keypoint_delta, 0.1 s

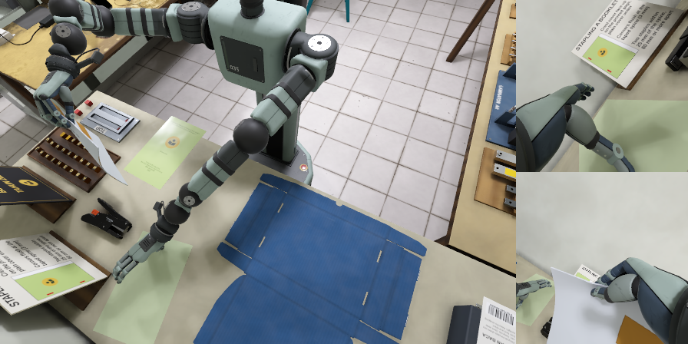R -484 454 401, 15 81 -57, -43 -47 -77, 0, tips 11 34 105, 15 45 106, 4 45 106, -10 45 101. L -397 769 132, -35 86 -37, 60 51 62, 81, tips 13 31 89, 18 -110 90, 4 -111 91, -11 -111 88. Base. Camera 1606, -6 87 48, 100 6 0

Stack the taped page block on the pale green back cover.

R500499500500501501500501501t503523490i501486494m500492496r500500500 L500505501500500499500500499t500500500m500500500r500500500 B500500500
